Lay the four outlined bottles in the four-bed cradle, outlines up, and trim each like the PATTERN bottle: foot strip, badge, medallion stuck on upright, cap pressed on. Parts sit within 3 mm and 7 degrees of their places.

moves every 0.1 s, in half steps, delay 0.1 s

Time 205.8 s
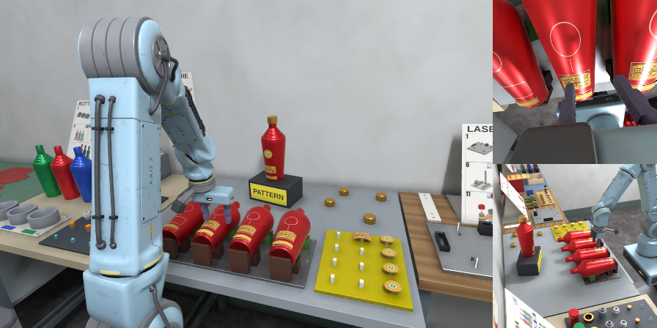C520 R471604425503600509594500467053e463500359

R501518502
R499516503
R500510500
hold
hold
R503488498
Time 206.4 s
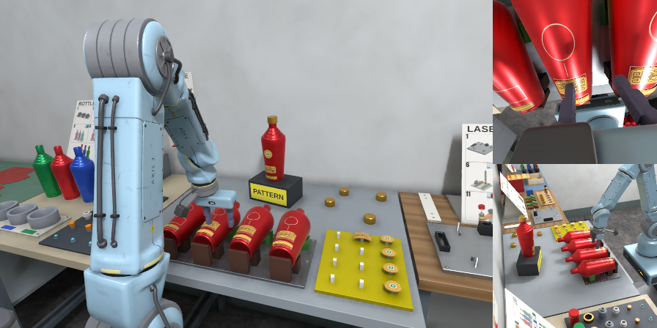C520 R471606425503600509595500467053e464500360

R513470494
R546468487
R581482482498500501500
R611490477497502502500
R627492472
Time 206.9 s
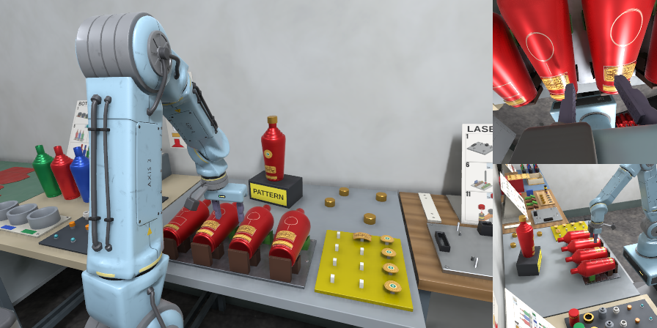C520 R484601421502600508595501467053e466500356

R634494472496500500500
R634498476496500500500
R635506488496502500500e569522523
R635514500
R633524515498502501500
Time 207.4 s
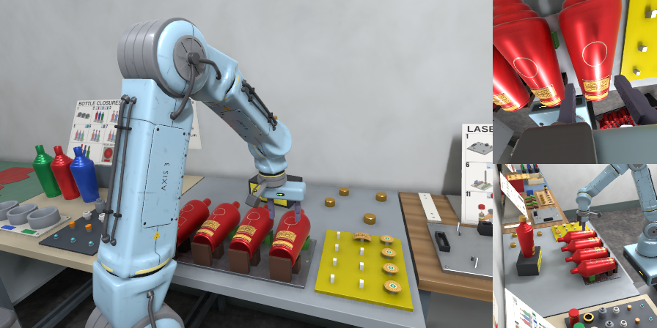C520 R517600416501600505594500467053e478503359

R629532527496500500500
R627538535496500500500
R623538538497502499500
R614536534497502499500
R595532530
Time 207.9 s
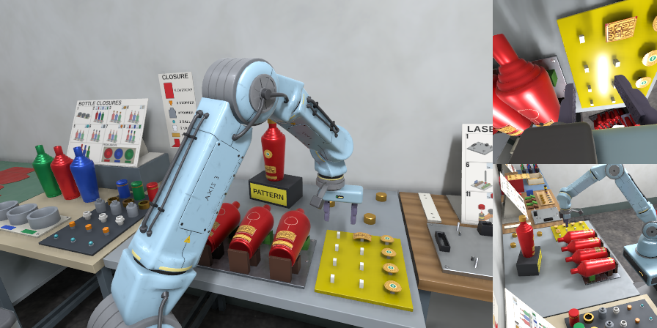C520 R556610424500600501594500466053e507521374

R563534521
R532534513500500500500
R509522506
hold
R498500501
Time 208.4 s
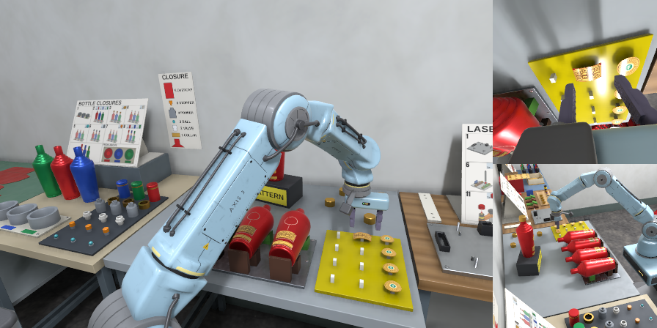C520 R568617428499600500594501466053e514529378

hold
hold
hold
R496516500502500499500
R494530502502500496500
R497534502
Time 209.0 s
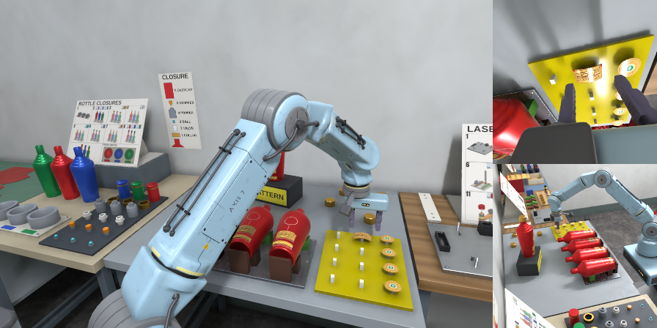C520 R567620428500600501594500466053e514530379

R498530501
R503522501
R504514500500500500488
R503506498
hold
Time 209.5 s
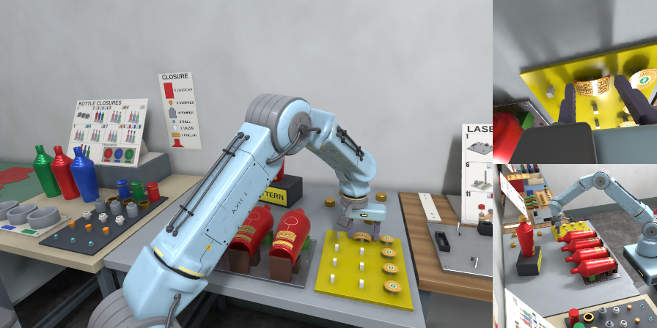C520 R568626428501600501594499466053e516532380

hold
hold
hold
R500500500500500500490
hold
hold
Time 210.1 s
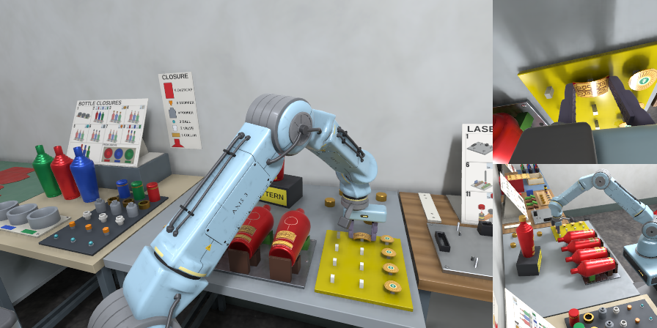C520 R568626428501600501594499466045e516532380

hold
R500498500
R498478501
R491456501
R466442503502500499500
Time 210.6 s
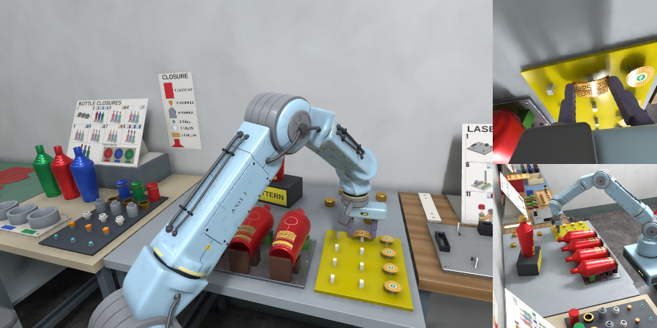C520 R567623428501600501594499465045e515531379

R438436506
R413432508
R398436508500500500500
R389442509503500501500
R383450510
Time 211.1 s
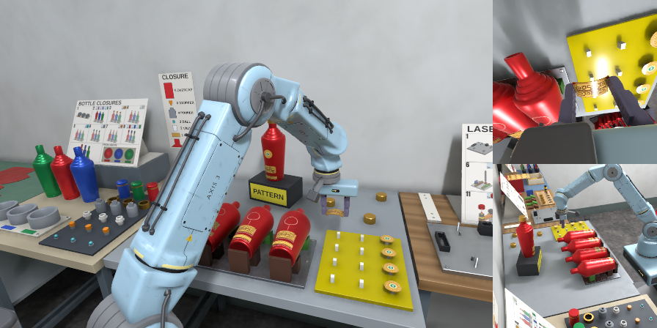C520 R546605430502600503594499465045e500517375

R380464512
R377478515500500500500
R373490512502500499500
R374496511
R374500511503500501500
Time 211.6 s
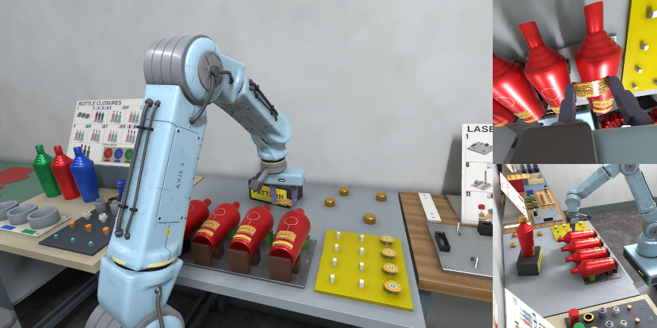C520 R509598433503600504594499465045e477505367

R374500511
R373500512
R375500513502500499500
R374500511
R374500511503500501500
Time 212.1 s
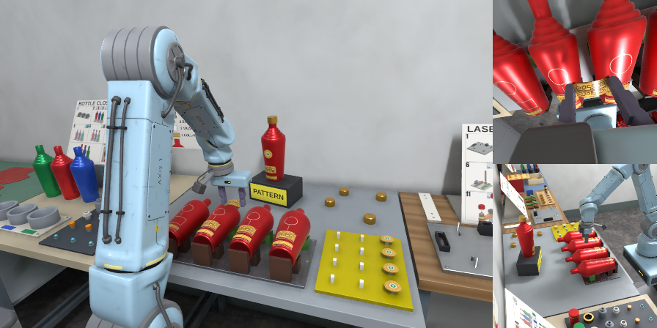C520 R474598436503600506594499465045e464502365

R375500513
R379500511502500499500
R392500509
R411502509
R445514507
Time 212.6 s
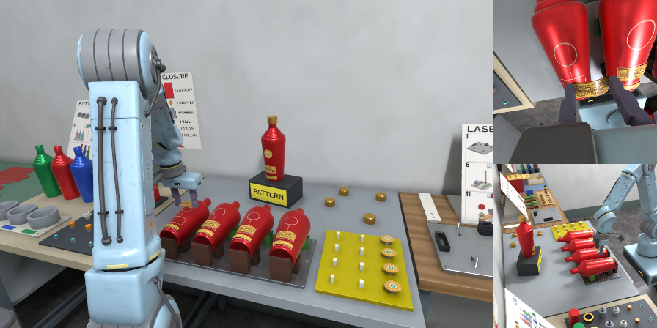C520 R446598438504600507594499465045e457502367

R471526502
R491520501
hold
hold
hold
hold
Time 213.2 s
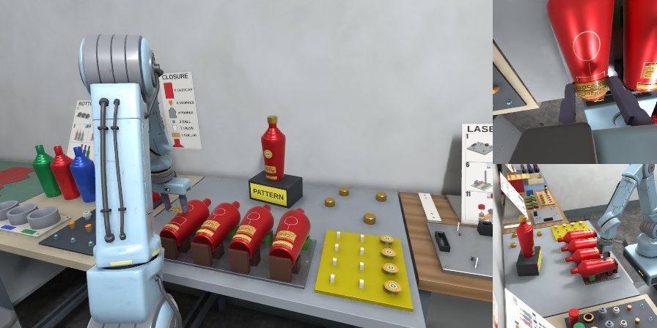C520 R440602439504600507594499465045e454504370

R499510491502498499500
R496520483502496499500
R498526485
R499526491500498500500
R500520496
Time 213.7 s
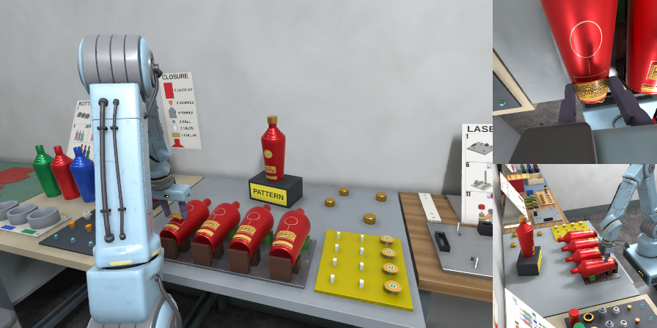C520 R440607436504600508594499467045e454504371

R500510500
R501506502
R500504500500500500510
R500500500500500500508
hold
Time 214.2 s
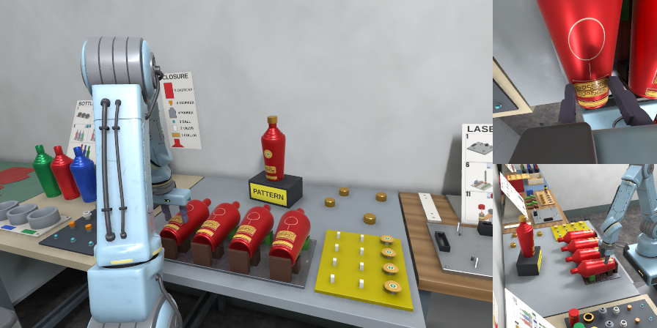C520 R440609436504600508594499467047e454504372

R500500500
R500498500
R497482499
R500468496
R525476487
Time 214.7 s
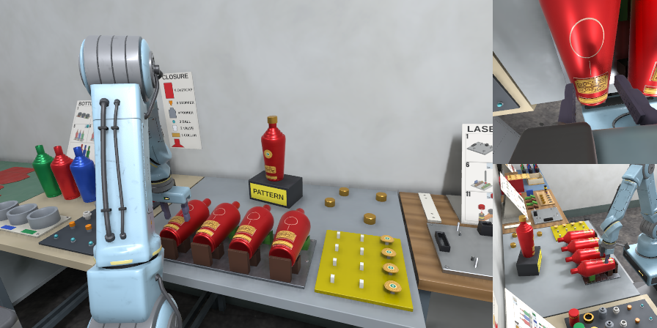C520 R439606436504600508594499467053e454504371

R548492482
R536506486
R511514495
R501518502
R501516502
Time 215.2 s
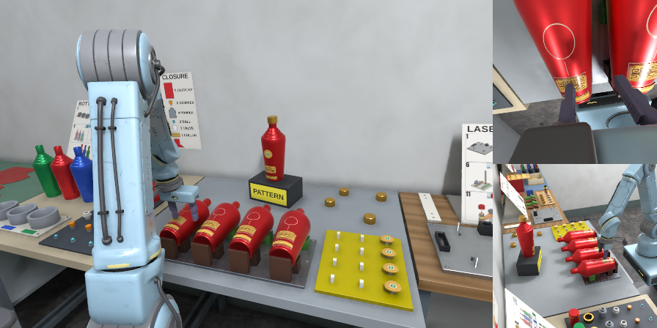C520 R446606433504600508594499467053e456502367

hold
R500510500500500500500
hold
hold
R503490498
R511472495
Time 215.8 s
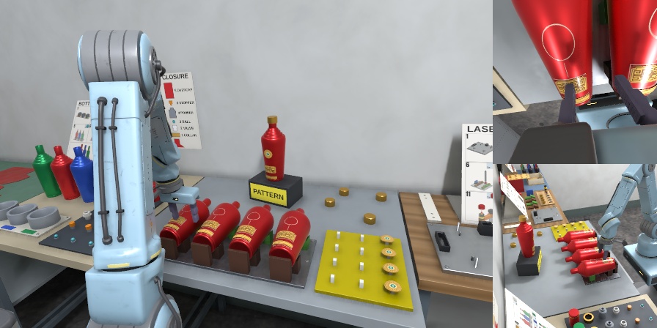C520 R446606433504600509594499467053e456503368

R541468493
R573480492498500501487
R601490488
R618494484498500501500
R626496486
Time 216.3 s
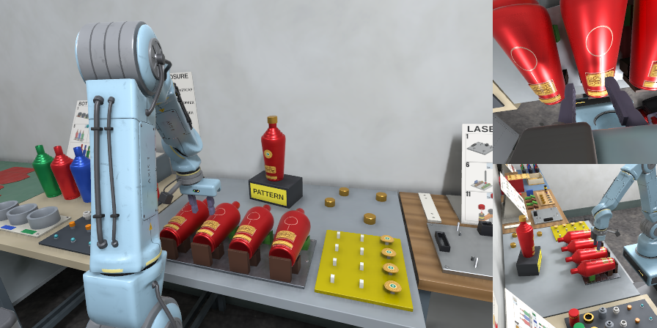C520 R464601431503600508594500467040e460501362

R629496487498502501500
R628496485496502500500e547506503
R627496483
R629500479498500501500
R625504473498500501500
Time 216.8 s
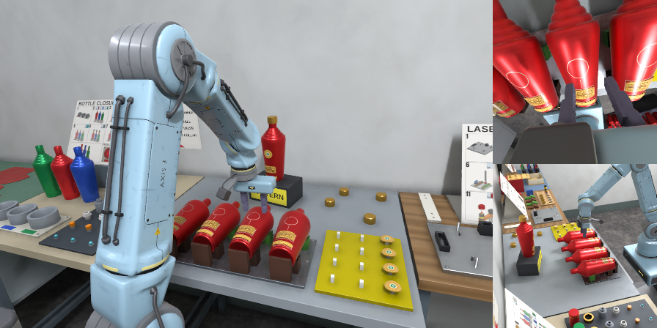C520 R500600426502600506594500466040e471502361

R624510464
R620516454497502499500
R616522448496502500500
R614526444
R612526441498500501500
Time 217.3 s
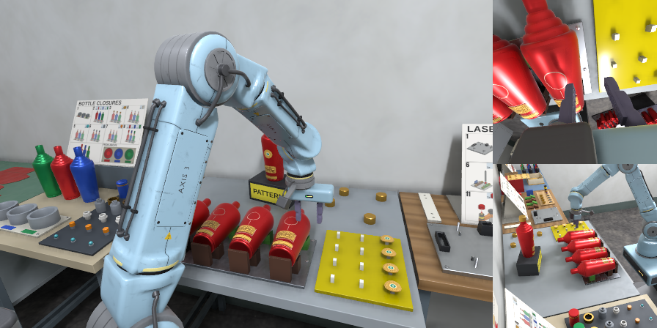C520 R533604415501600503594500466040e486506363

R613528440
R610528442498502501500
R608526443
R598524449497500499500
R582522457497500499500
